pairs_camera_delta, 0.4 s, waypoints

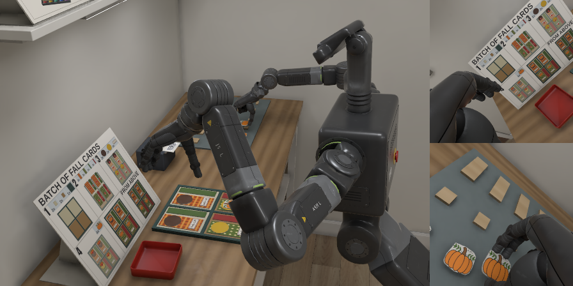R 118 -89 2017, 2 88 47, -96 -11 24, 33, tips 15 19 125, 24 67 126, 6 68 126, -10 41 57, -22 42 52. L -92 56 1091, 3 88 47, 91 17 -38, 96, tips 15 12 123, 21 -106 124, 4 -106 125, -13 -107 122, -28 -104 102. Base. Camera 1725, -3 -88 -47

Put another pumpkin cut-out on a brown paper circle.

R: position x=-45 y=+32 z=-95 rotation rx=-0.2 ry=+0.1 rz=-0.1 grip=-14 thumb thumb_x=+1 thumb_y=+13 thumb_z=-2 index index_x=-1 index_y=-6 index_z=-2 middle middle_x=+0 middle_y=-6 middle_z=-2 ring ring_x=-1 ring_y=+1 ring_z=-1 little little_x=+0 little_y=+0 little_z=+0 | L: position x=+0 y=+0 z=+0 rotation rx=+0.1 ry=+0.0 rz=+0.0 | base forward=+0 left=+0 turn_left=+0.0
